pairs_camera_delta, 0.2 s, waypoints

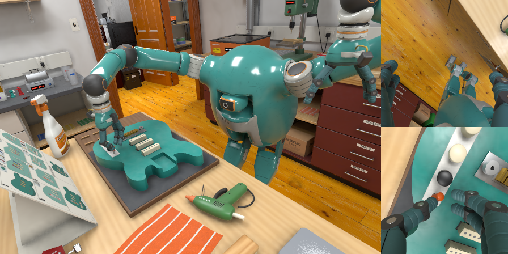R -282 63 867, 9 84 54, 34 -54 77, 18, tips 0 -18 145, 12 17 147, -12 16 146. L 387 -78 608, 11 87 47, -99 3 16, 126, tips 0 75 145, 12 -74 147, -12 -74 147. Base. Camera 1397, -11 -87 -48

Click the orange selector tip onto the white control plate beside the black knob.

R: position x=+1 y=+6 z=+5 rotation rx=+0.4 ry=+0.1 rz=-0.1 grip=+2 thumb thumb_x=+0 thumb_y=-2 thumb_z=+1 index index_x=+0 index_y=+0 index_z=+0 middle middle_x=+0 middle_y=+0 middle_z=+0 | L: position x=+0 y=+0 z=+0 | base forward=+0 left=+0 turn_left=+0.0
